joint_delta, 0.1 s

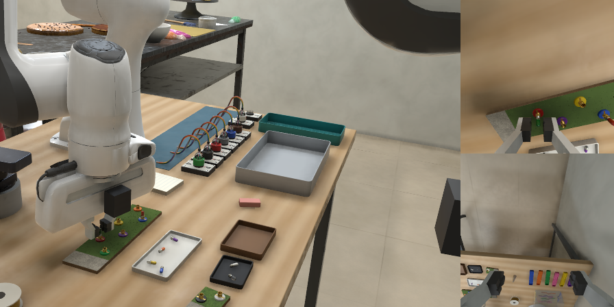R joints 0 20 0 105 0 55 0, 694 -360 241, 0 0 -100, 0 -100 0, 80. L joints 102 25 -28 144 44 20 11, 229 -37 31, -4 1 -100, 39 92 0, 14. Camera 575 -658 444, -21 90 -37, 97 25 7

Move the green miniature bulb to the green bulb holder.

R500500500500500500500500 L463491529504418494292500
